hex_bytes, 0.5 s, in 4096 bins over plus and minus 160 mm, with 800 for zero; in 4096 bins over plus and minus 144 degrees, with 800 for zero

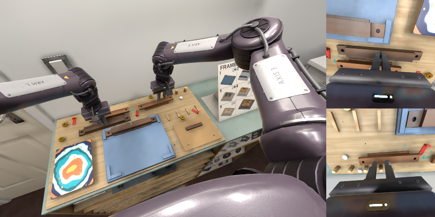R -8 549 519, -6 99 13, -91 0 -40, 22. L -298 582 373, 0 100 0, -93 0 -37, 5. Base. Camera 631, 0 78 62, 100 0 0

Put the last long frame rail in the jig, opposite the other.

7978D481480280280ACD98547DC5C4800800800FF4800800800
